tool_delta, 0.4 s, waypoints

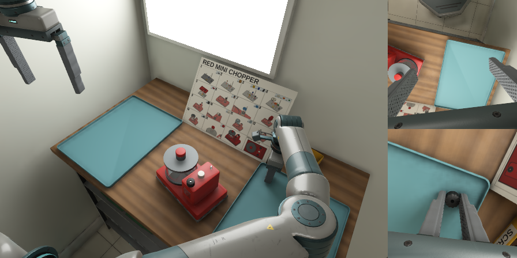R 281 783 533, 0 100 0, 42 0 91, 25. L -332 342 497, 0 100 0, -96 0 27, 128. Camera 803, 0 71 71, 100 0 0

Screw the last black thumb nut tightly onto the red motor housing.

R505497474500500493490 L500500500500500500500
